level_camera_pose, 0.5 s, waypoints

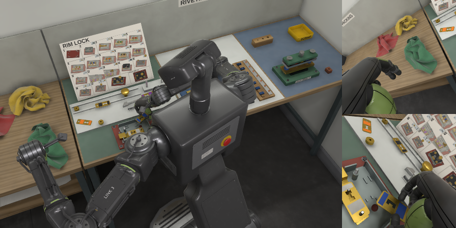R -163 1302 1092, -5 100 -6, -75 0 66, 16, tips 17 22 108, 18 62 109, 6 45 63, -10 43 56, -22 42 51. L -483 1069 693, 1 100 1, 60 0 -80, 79, tips 15 0 124, 24 -94 126, 7 -94 125, -10 -40 66, -21 -39 60. Base. Camera 2169, -2 76 65, 100 2 0
R459825523495600494425500566016t500500500i500500500m500500500r500500500l500500500 L379767423501600501560500420079t500500500i500500500m500500500r500500500l500500500 B500500500

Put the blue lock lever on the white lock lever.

R450827508491600497459499591002t499504497i502491496m500500501l501500501 L379767423501600501560500420080 B501500500
